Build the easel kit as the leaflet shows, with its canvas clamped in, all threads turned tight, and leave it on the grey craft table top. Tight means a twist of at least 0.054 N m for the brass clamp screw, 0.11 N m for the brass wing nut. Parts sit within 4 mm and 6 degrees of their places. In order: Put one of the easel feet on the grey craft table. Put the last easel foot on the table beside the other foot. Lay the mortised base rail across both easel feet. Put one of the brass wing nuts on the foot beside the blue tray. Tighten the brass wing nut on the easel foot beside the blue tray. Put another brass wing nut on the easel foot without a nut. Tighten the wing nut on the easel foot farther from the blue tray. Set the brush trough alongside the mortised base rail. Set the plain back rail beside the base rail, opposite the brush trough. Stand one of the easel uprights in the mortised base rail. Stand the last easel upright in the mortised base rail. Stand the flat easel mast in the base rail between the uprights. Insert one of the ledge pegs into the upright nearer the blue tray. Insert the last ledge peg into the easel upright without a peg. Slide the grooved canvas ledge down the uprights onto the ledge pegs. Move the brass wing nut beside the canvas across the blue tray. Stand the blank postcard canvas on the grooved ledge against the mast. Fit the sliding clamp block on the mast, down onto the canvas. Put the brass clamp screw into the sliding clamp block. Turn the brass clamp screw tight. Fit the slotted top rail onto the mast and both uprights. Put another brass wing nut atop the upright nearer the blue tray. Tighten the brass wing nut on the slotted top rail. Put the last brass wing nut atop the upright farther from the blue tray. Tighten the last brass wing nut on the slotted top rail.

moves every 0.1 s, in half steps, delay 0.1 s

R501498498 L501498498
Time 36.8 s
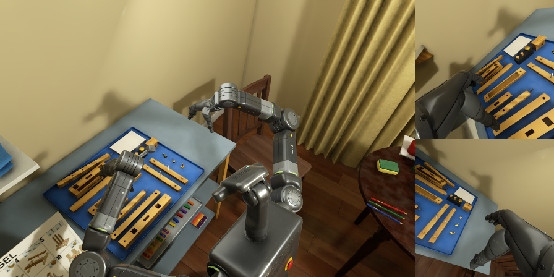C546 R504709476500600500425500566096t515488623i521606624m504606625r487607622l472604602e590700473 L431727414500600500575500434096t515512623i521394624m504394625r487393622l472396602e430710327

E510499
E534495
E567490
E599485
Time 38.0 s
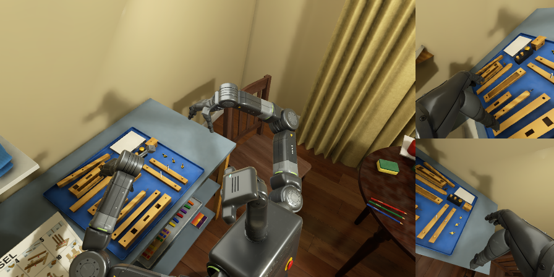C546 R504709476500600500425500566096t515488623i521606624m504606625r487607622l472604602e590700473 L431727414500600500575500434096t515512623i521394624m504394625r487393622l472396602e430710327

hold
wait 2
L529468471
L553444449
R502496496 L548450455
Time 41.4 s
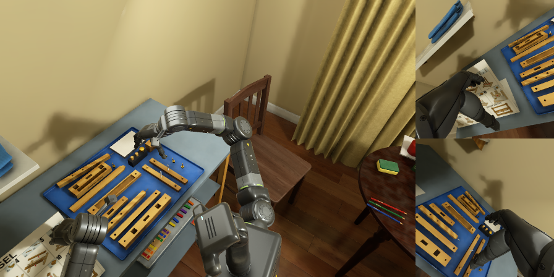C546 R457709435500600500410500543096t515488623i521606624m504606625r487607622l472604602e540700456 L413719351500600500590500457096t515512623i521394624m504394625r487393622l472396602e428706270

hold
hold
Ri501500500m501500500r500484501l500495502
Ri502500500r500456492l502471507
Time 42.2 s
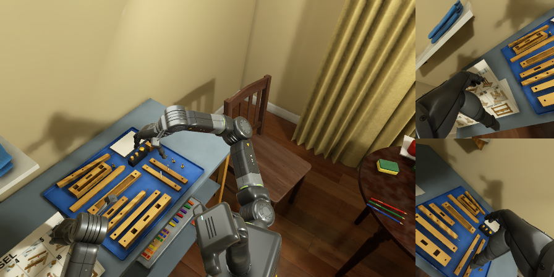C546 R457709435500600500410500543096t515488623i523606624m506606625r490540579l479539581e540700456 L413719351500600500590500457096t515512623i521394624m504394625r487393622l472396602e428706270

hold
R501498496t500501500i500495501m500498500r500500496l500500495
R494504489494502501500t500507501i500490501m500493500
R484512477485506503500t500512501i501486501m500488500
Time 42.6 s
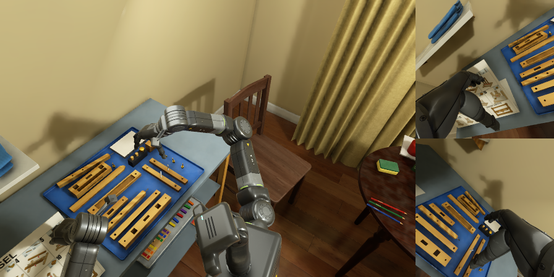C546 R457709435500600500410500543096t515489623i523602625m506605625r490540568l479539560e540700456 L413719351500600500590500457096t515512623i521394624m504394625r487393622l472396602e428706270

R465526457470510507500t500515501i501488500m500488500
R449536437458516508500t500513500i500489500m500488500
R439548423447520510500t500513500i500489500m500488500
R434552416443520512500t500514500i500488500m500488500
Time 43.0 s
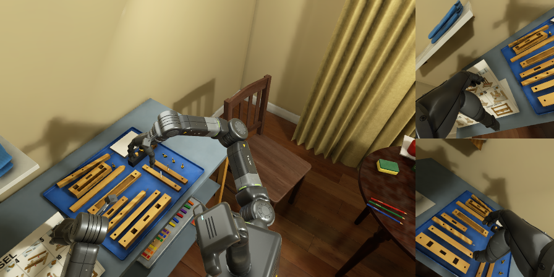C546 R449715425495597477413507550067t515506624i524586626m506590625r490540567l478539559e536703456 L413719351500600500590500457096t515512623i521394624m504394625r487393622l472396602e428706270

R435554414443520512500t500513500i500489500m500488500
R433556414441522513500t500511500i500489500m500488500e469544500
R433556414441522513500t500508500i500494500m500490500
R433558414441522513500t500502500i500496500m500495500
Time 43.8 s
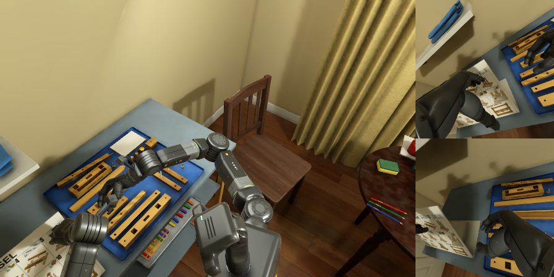C546 R420737388466549420426539555029t515525624i524568625m506569625r490540566l478539559e521723455 L413719351500600500590500457096t515512623i521394624m504394625r487393622l472396602e428706270

R452544432457516510500t500499500
R466530453470512507500
R484514475483508505500
R496504491
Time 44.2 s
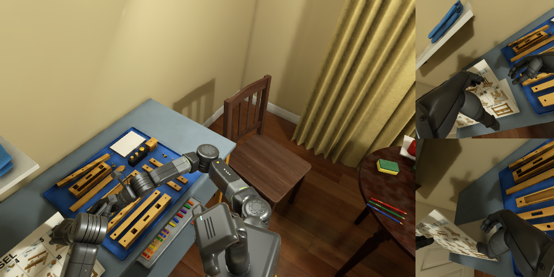C546 R410744376456524413429550550031t515524624i524570625m506569625r490541566l478539559e513735450 L413719351500600500590500457096t515512623i521394624m504394625r487393622l472396602e428706270

hold
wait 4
R502496498
hold
hold
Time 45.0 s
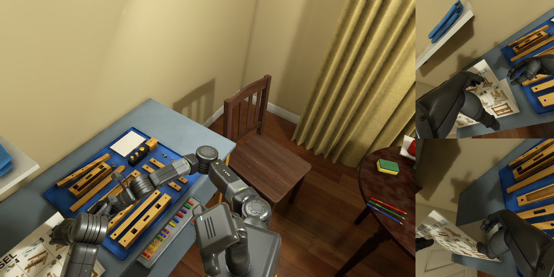C546 R410745375455522414429550550031t515524624i524570625m506569625r490541566l478539559e512737450 L413719351500600500590500457096t515512623i521394624m504394625r487393622l472396602e428706270

hold
R497502485t500504500i500495500m500495500
R489504473
R484508464t500504500i500495500m500495500e471500480
R484508466t500503500i500496500m500497500
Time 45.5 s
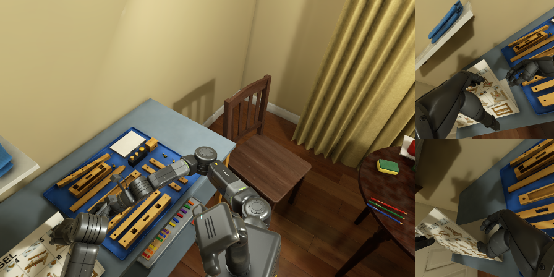C546 R409745373455522414429550550024t515527624i524566625m506566625r490541566l478539559e510737448 L413719351500600500590500457096t515512623i521394624m504394625r487393622l472396602e428706270

R484508464t500503500
R484506464m500498499
R484506466t501511497i499494498m500494497r500500498l500501498
R486506469502502500500t500501500i500499500m500499500r500499500l501500500
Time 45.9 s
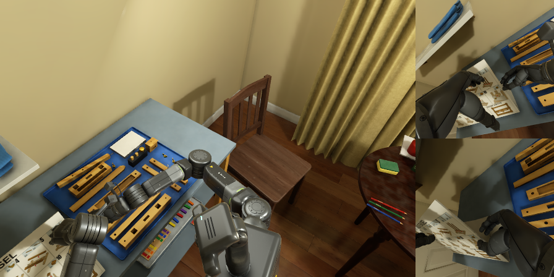C546 R405747366455522414429550550017t515530624i524562625m506563625r490541566l478539559e504738444 L413720351500600500590500457096t515512623i521394624m504394625r487393622l472396602e428706270

R492504478t500506498i499497499m500497499r500500499l501500499
Rt499496502i500503501m500503502r500500501l500500501
R502498500500500500500l500500501
hold
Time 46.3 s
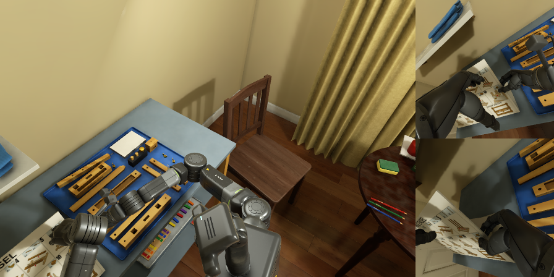C546 R403748361454523414430550551010t515535623i523559625m506560624r490540565l479539559e501739441 L413720351500600500590500457096t515512623i521394624m504394625r487393622l472396602e428706270

hold
Rt500506500i500495500m500495500
Rt500507500
Rt500507500i500494500m500494500
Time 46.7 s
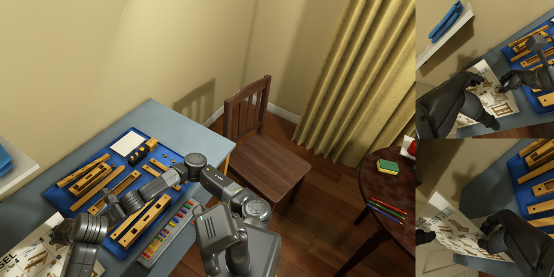C546 R403748361454523414430550551011t515534625i523559626m506560626r490540566l479539560e501739441 L413719351500600500590500457096t515512623i521394624m504394625r487393622l472396602e428706270

Rt500502500i500494500m500494500
Rt500500499i500494500m500494500
Rt500505499i500499499m500499499
Rt501510497i500499498m500499498r500500499l500500499
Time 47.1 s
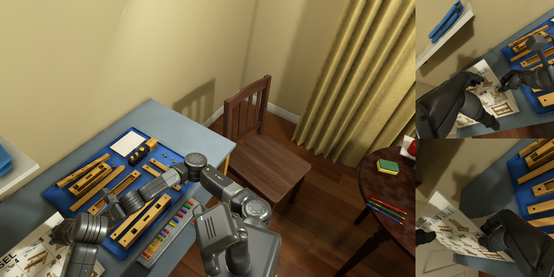C546 R403748362454523414430550551002t515536625i524553626m506553626r490540566l479539560e501739441 L413719351500600500590500457096t515512623i521394624m504394625r487393622l472396602e428706270

Rt501514496i499498498m500498497r500500497l500500497
Ri499496499m500496498l501500497
Rt501510497r500500497
Ri499495498r500500497l501501498
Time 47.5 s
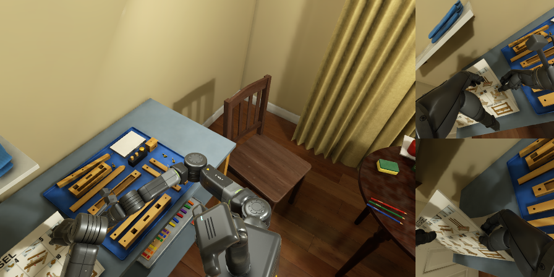C546 R403748361454523414429550551000t515540624i524554625m506554625r490540563l479539557e501739441 L413719351500600500590500457096t515512623i521394624m504394625r487393622l472396602e428706270

R500498498l500500498
R496498491r500500497l500500498
R491498482t500510497r500500497l500500498
R488498475
R486498475r499501498l500501498
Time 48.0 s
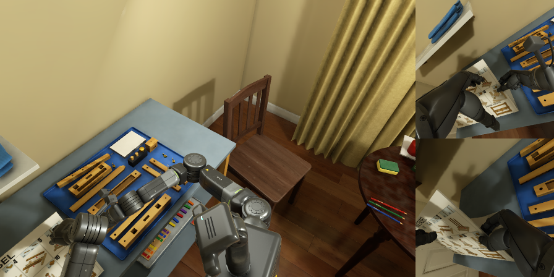C546 R402748360454523414430550551000t515540624i524554625m506554625r491540559l479539554e499739440 L413719351500600500590500457096t515512623i521394624m504394625r487393622l472396602e428706270

R491498484
hold
Rr500501499l500501499
hold
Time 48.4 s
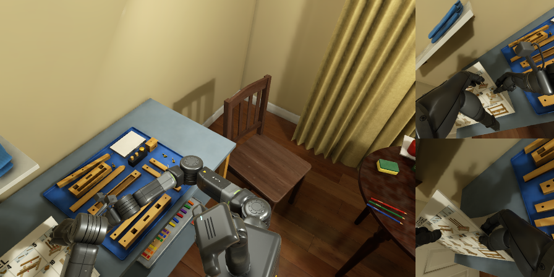C546 R400748357454523414430550551000t515540625i524554625m506554625r490541558l479540552e497739437 L413720351500600500590500457096t515512623i521394624m504394625r487393622l472396602e428706270

hold
Rt500505499i500498500m500498499
Rt500500499i500499500m500499500
Rt500499500i500501500m500501500
Rt500499500i500502500m500502500
Rt500498500i500503500m500503500
Rt500498500i500503500m500503500
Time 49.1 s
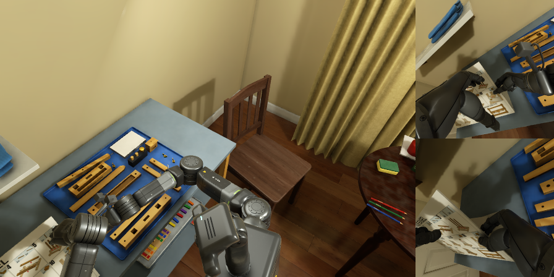C546 R400748357454523414430550551003t515538625i524555625m507556625r490542557l478541551e497739437 L413719351500600500590500457096t515512623i521394624m504394625r487393622l472396602e428706270

Rt500492500i500508500m500508500r500500503l500500502
Rt500487500i500513500m500512500r500499504l500499503
Ri500510500r500499503
Rr500499505l501498505
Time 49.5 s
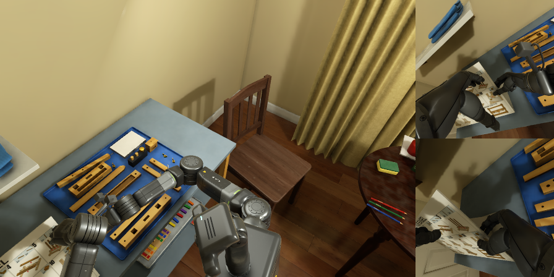C546 R400748357454523414430550551023t515528625i524566625m507566625r490541560l478541554e497739437 L413719351500600500590500457096t515512623i521394624m504394625r487393622l472396602e428706270

hold
Rr500500504l501499504
Rr500500502
Rr500500502
hold
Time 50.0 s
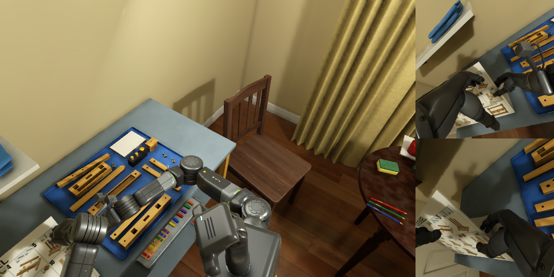C546 R400748357454523414430550551030t515524625i524569625m507569625r490540566l479539559e497739437 L413719351500600500590500457096t515512623i521394624m504394625r487393622l472396602e428706270

hold
R504498503
R507496507
R511494516
R517490528
R525486541
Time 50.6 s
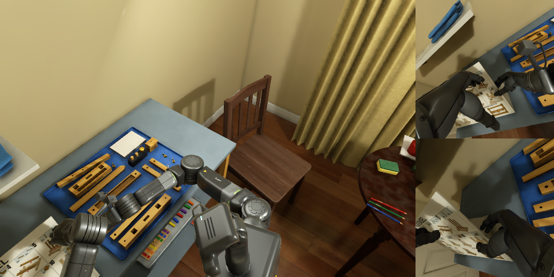C546 R401748358454523414430550551030t515524625i524569625m507569625r490540566l479539559e498739438 L413720351500600500590500457096t515512623i521394624m504394625r487393622l472396602e428706270

R530482555
R532482557
R528484548
R519490530
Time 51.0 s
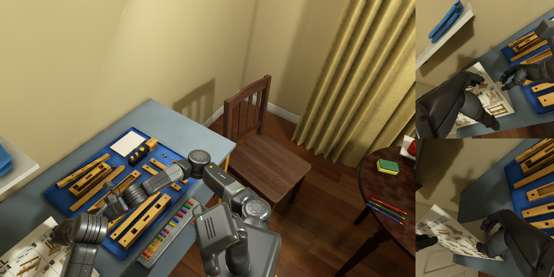C546 R405746367454523414430550551030t515524625i524569625m507569625r490540566l479539559e505737445 L413719351500600500590500457096t515512623i521394624m504394625r487393622l472396602e428706270

hold
hold
hold
E491503
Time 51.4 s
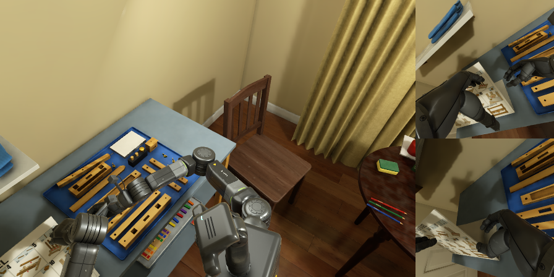C546 R408744372454523414429550551030t515524625i524569625m507569625r490540566l479539559e509737447 L413719351500600500590500457096t515512623i521394624m504394625r487393622l472396602e428706270

E467514
E434528
E404541
E388547
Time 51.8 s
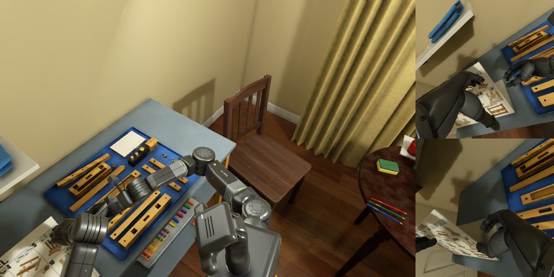C546 R408744372454523414430550551030t515524625i524569625m507569625r490540566l479539559e509737447 L413719351500600500590500457096t515512623i521394624m504394625r487393622l472396602e428706270

E392545
E417535
E451521
hold
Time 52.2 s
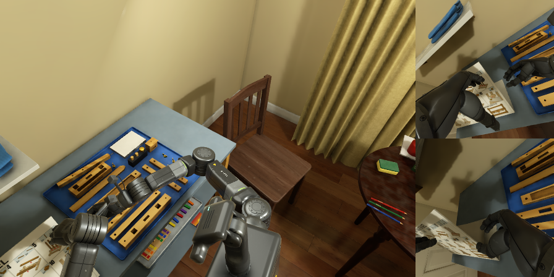C546 R408744372454523414430550551030t515524625i524569625m507569625r490540566l479539559e509737447 L413719351500600500590500457096t515512623i521394624m504394625r487393622l472396602e428706270

hold
hold
hold
hold
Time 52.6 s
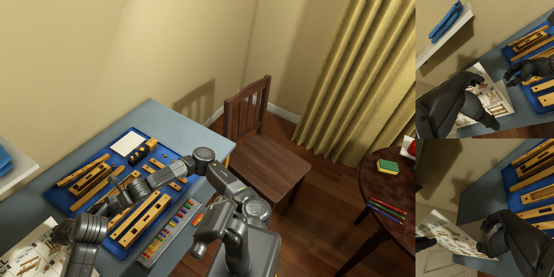C546 R408744372454523414430550551030t515524625i524569625m507569625r490540566l479539559e509737447 L413719351500600500590500457096t515512623i521394624m504394625r487393622l472396602e428706270

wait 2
R502496499497500499500e501494502
R503496501490500498500e503496501
R501494502480502496500
R499492503471502496500
R498490505463504493500e509514505
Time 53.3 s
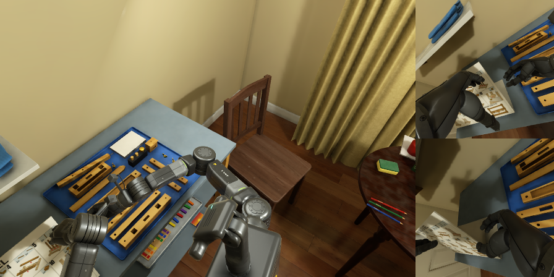C546 R408744372454518413431554548030t515524625i524569625m507569625r490540566l479539559e509737448 L413719351500600500590500457096t515512623i521394624m504394625r487393622l472396602e428706270

R497484512455504493500e512512507
R494480520445508491500e517516508
R491474533436510490500e519524507
R488472545430514491500e521526508
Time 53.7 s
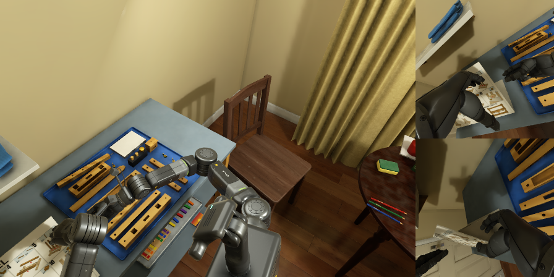C546 R406740374452493413435570531030t515524625i524569625m507569625r490540566l479539559e512740449 L413720351500600500590500457096t515512623i521394624m504394625r487393622l472396602e428706270

R483470563422518490500e524528509
R480468585416524491500e528528507
R479470610410528492500e530530508
R482478635404534494500e533530509
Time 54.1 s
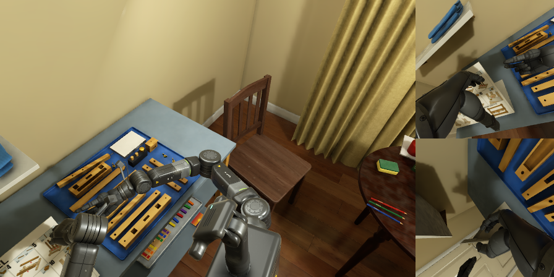C546 R402733388440455433442582497030t515524625i524569625m507569625r490540566l479539559e517745451 L413719351500600500590500457096t515512623i521394624m504394625r487393622l472396602e428706270

R486488659401540496500e535532508
R492498681399546497500e536528505
R505510694400548499500e536526505
R523524704402552502500e535522508
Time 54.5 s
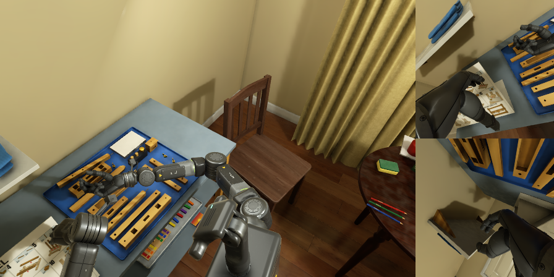C546 R398729421428431493439568460030t515524625i524569625m507569625r490540566l479539559e524750452 L413719351500600500590500457096t515512623i521394624m504394625r487393622l472396602e428706270

R538532703404554503500e535516508
R554536698407556504500e532510507
R566538683410556507500
R577542667411554509500
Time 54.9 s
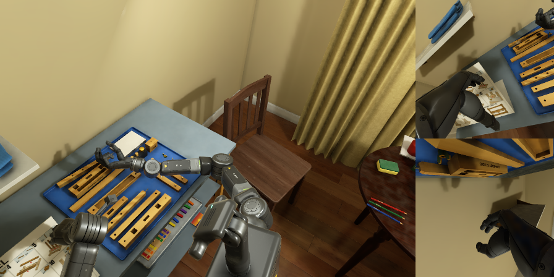C546 R405736465439449561421535450030t515524625i524569625m507569625r490540566l479539559e532753454 L413719351500600500590500457096t515512623i521394624m504394625r487393622l472396602e428706270

R582540650415552511500
R586540630416550513500
R590544610416546513500
R590546592415544516500
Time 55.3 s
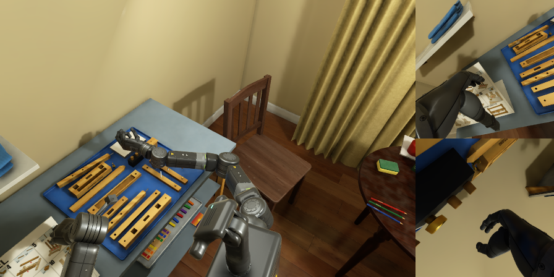C546 R423747498471495596404504471030t515524625i524569625m507569625r490540566l479539559e537752456 L413719351500600500590500457096t515512623i521394624m504394625r487393622l472396602e428706270

R589546575415544518500
R585546557418544519500
R578542538423542519500
R574538525425540520500e519486507
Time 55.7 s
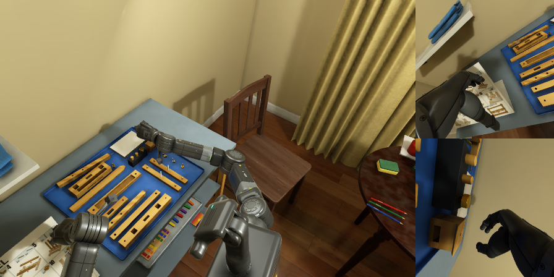C546 R442760515497549587401485506030t515524625i524569625m507569625r490540566l479539559e543750458 L413719351500600500590500457096t515512623i521394624m504394625r487393622l472396602e428706270

R568532512430538520500e519484507
R561522502435534517500e516486506
R552516493439530516500e513490505
R543510488445528515500e513490505
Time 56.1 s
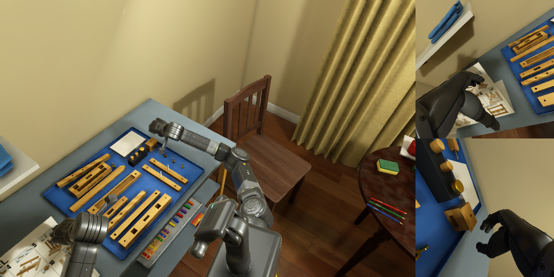C546 R456768517507585552410483540030t515524625i524569625m507569625r490540566l479539559e547748459 L413719351500600500590500457096t515512623i521394624m504394625r487393622l472396602e428706270

R535504486451524514500
R530500484457520512500
R525498484465516510500
R519496484472512507500
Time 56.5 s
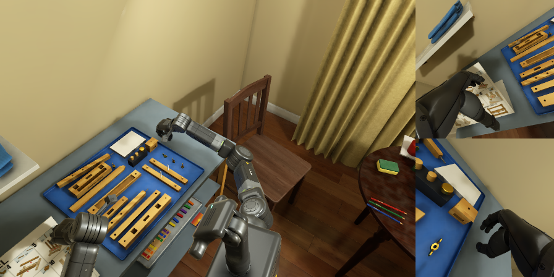C546 R463771514504598518419493559030t515524625i524569625m507569625r490540566l479539559e550746460 L413719351500600500590500457096t515512623i521394624m504394625r487393622l472396602e428706270

R514494487478510506500
R509494491485506505500
R506496493492504502500
R503496496
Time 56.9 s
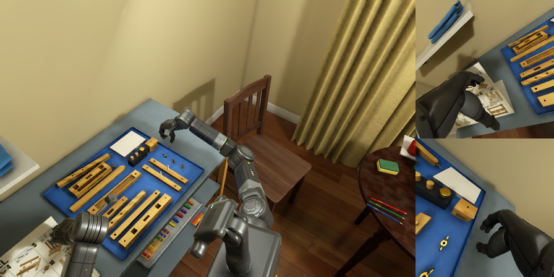C546 R466771511500600501424499565030t515524625i524569625m507569625r490540566l479539559e551746460 L413719351500600500590500457096t515512623i521394624m504394625r487393622l472396602e428706270

R501496497500500500500
hold
R501496497
hold
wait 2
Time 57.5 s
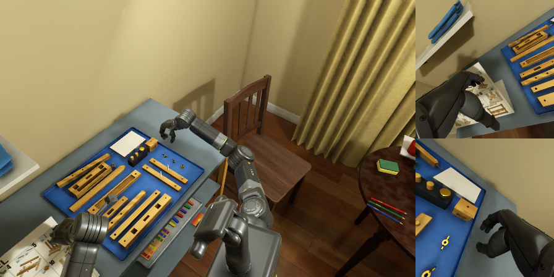C546 R466771511500600500424500566030t515524625i524569625m507569625r490540566l479539559e551745460 L413719351500600500590500457096t515512623i521394624m504394625r487393622l472396602e428706270

R500494496
hold
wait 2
R501508497
R499520498
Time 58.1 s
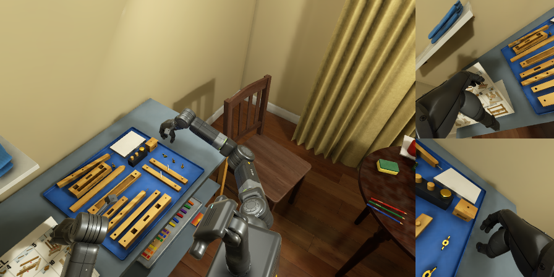C546 R466770510500600500424500566030t515524625i524569625m507569625r490540566l479539559e551745460 L413719351500600500590500457096t515512623i521394624m504394625r487393622l472396602e428706270

R498534496
R497540495e507508497
R494530487
R491516482
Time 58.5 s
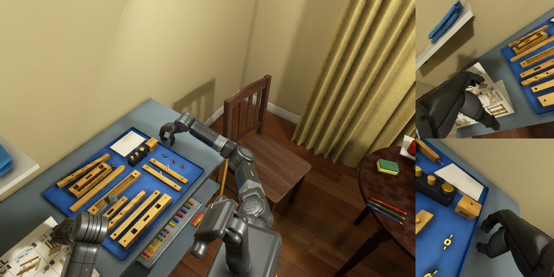C546 R466777510500600500424500565030t515524625i524569625m507569625r490540566l479539559e552747460 L413719351500600500590500457096t515512623i521394624m504394625r487393622l472396602e428706270

R485504474
R481500469
R472498460
R471498456i501500500
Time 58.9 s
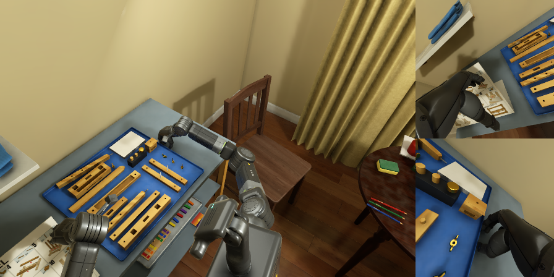C546 R464779507500600500425500566031t515524625i523569625m507569625r490540566l479539559e552748459 L414719351500600500590500457096t515512623i521394624m504394625r487393622l472396602e428706270

R470498455
R472498456
R473498457
R475498461i501501500
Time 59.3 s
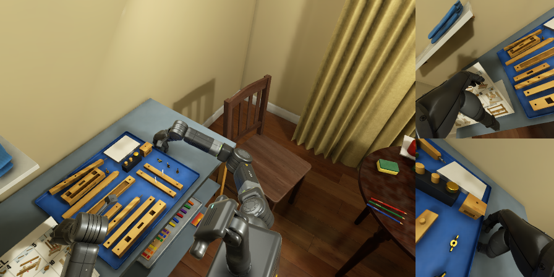C546 R458779499500600500425500566031t515524625i523569625m507569625r490540566l479539559e549750459 L413719351500600500590500457096t515512623i521394624m504394625r487393622l472396602e428706270

R480498467
R486498476
R493496486t500501500i501500501
R500496496
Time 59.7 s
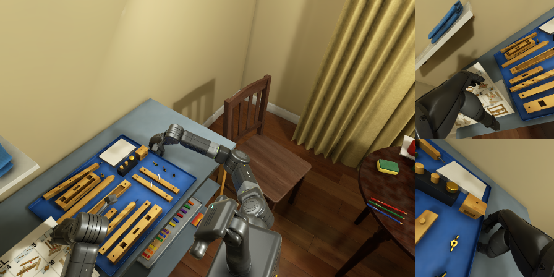C546 R454779494500600500425500566031t515524625i523570625m507569625r490540566l479539559e547751458 L413719351500600500590500457096t515512623i521394624m504394625r487393622l472396602e428706270

R504494503
R504494505
hold
hold
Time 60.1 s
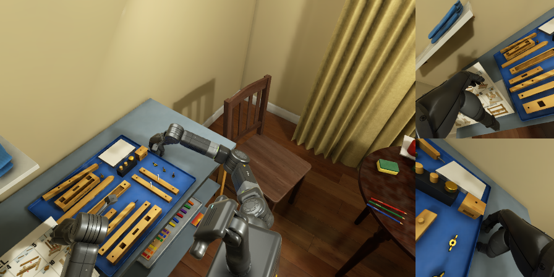C546 R454779494500600500425500566030t515525625i524570626m507569625r490540566l479539559e547750458 L413719351500600500590500457096t515512623i521394624m504394625r487393622l472396602e428706269

Ri500500499
hold
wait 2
R503480496t500499500i499501500m500501500
R504464494502496499500
